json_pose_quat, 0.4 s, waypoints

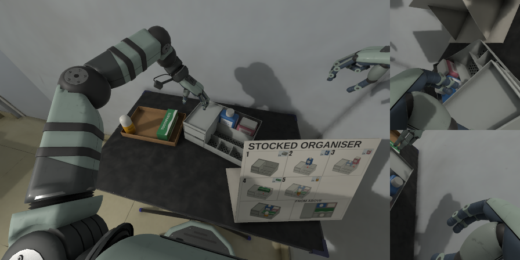R 556 -291 1091, 24 7 -97, 61 77 21, 40, tips 12 13 105, 20 66 106, 6 65 105, -8 34 55. L 566 119 923, 5 -3 -100, 11 99 -2, 75, tips 13 4 105, 20 -82 106, 6 -83 105, -8 -34 55. Base. Head 13 51. Camera 128 16 1322, 61 14 -78, 22 -97 0
{"right": {"position": [0.556, -0.291, 1.091], "rotation": [0.104, 0.333, 0.934, 0.077], "gripper": 0.040, "thumb": [0.012, 0.013, 0.105], "index": [0.020, 0.066, 0.106], "middle": [0.006, 0.065, 0.105], "ring": [-0.008, 0.034, 0.055]}, "left": {"position": [0.566, 0.119, 0.923], "rotation": [0.027, 0.057, 0.998, -0.012], "gripper": 0.075, "thumb": [0.013, 0.004, 0.105], "index": [0.020, -0.082, 0.106], "middle": [0.006, -0.083, 0.105], "ring": [-0.008, -0.034, 0.055]}, "base": [0.000, 0.000, 0.000], "head": [0.226, 0.896]}

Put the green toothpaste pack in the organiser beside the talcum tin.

{"right": {"gripper": 0.041, "thumb": [0.012, 0.012, 0.105]}, "left": {"position": [0.564, 0.214, 0.906], "rotation": [-0.031, 0.019, 0.999, -0.003], "index": [0.020, -0.083, 0.106]}}
